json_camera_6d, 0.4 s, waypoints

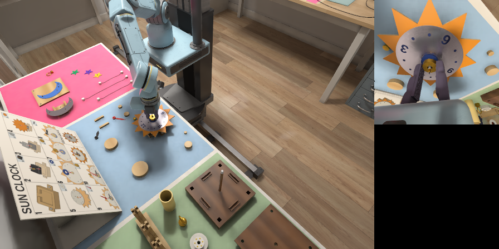R -126 -35 879, 6 62 78, 100 3 -10, 23. Base. Camera 1525, -6 -62 -79
{"arm": {"position": [-0.126, -0.035, 0.879], "rotation": [0.081, -0.784, 0.616, 0.995, 0.027, -0.096], "gripper": 0.023}, "base": [0.000, 0.000, 0.000]}

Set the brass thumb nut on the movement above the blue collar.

{"arm": {"position": [-0.132, -0.028, 0.874], "rotation": [0.825, -0.471, 0.312, 0.562, 0.630, -0.536], "gripper": 0.013}, "base": [0.000, 0.000, 0.000]}
